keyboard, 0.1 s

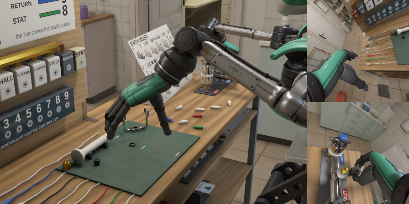R 336 542 1840, 0 100 0, 90 0 43, 27, tips 15 26 124, 23 68 125, 6 67 125, -10 41 56, -22 42 51. L -31 375 797, -1 100 0, 100 1 -1, 96, tips 15 12 123, 21 -106 124, 4 -106 125, -13 -107 122, -28 -104 102. Base. Camera 648, 0 36 93, 100 0 0

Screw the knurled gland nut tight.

R> q1 z2
